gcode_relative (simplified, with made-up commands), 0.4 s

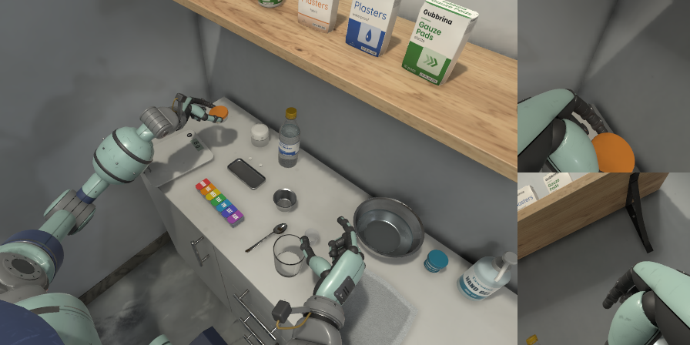R 518 -47 1089, 51 79 -34, 84 -39 37, 42, tips 15 7 126, 15 85 127, 6 44 73, -10 40 65. L 656 463 985, 76 -36 -55, -36 -93 11, 32, tips 15 -15 124, 19 -80 126, 6 -46 62, -10 -43 56. Camera 226 -186 1647, 43 46 -78, 71 -70 -2

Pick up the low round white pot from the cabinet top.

T1 G91 G1 X-3.4 Y18.9 Z-18.7 A0.0 B0.0 C0.0 S52.5
T1 M100 (thumb) 0.8 0.7 -0.2
T1 M100 (index) 0.7 0.5 -0.2
T2 G91 G1 X-51.4 Y-100.0 Z30.7 A-6.8 B-4.4 C-7.8 S17.3
T2 M100 (thumb) 0.9 0.1 -1.0
